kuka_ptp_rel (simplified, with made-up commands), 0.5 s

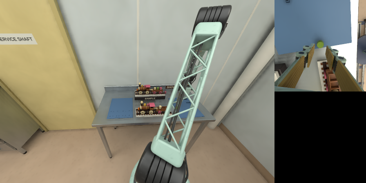R joints 86 44 104 5 33 67, 106 -762 998, 5 2 -100, -38 92 0, 39. Torso joints 244. Base. Camera 31 138 1691, 48 -67 -57, -81 -58 0

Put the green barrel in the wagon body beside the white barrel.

PTP_REL {A1 -0.33, A2 0.44, A3 0.14, A4 -2.23, A5 -1.16, A6 1.74}
